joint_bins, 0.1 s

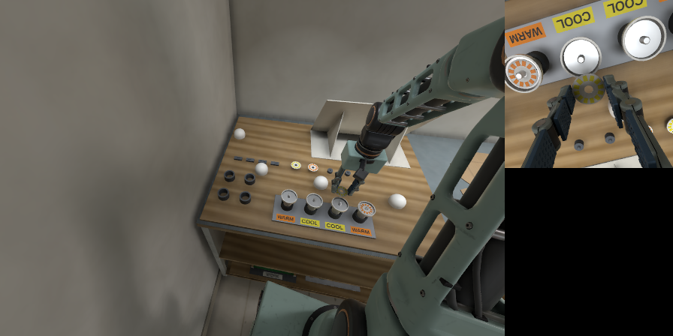R joints 4 23 5 116 -2 40 -6, 458 7 129, 1 1 -100, -15 99 1, 41. Torso joints 381. Base. Camera -8 161 693, 61 22 -77, 34 -94 0

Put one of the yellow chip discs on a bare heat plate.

129 127 128 131 128 126 127 67 128 128 128 128
